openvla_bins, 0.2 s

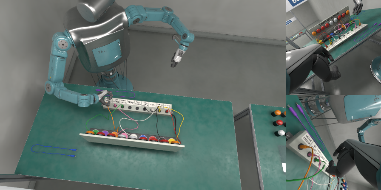R -217 42 1215, 56 51 66, 32 -86 40, 10, tips 17 30 106, 18 65 108, 7 43 74. L 217 -238 1331, -29 35 89, 18 -89 41, 10, tips 18 -29 106, 18 -64 107, 7 -44 75. Base. Camera 1293, 3 -41 -91

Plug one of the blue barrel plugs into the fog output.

97 146 124 134 132 168 26 128 128 128 128 128 128 128 128 128 128 128 128 128 128 128 26 128 128 128 128 128 128 128 128 128 128 128 128
